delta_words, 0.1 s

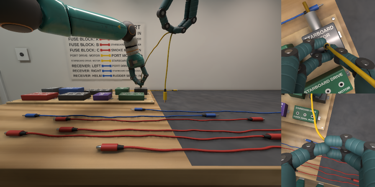R 98 -121 327, -14 91 40, 96 4 27, 0, tips 0 -6 129, 12 3 130, -12 4 131. L 1 52 499, 24 93 28, 88 -8 -48, 0, tips 0 7 145, 12 -11 147, -12 2 142. Base. Head 0 13. Camera 126, 0 22 98, 100 0 0

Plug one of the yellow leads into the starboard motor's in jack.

R away 1 open 1t500505497i500497498m500497498 L left 1 down 8 tipnear 1 open 1t500478488i500525487m500509495
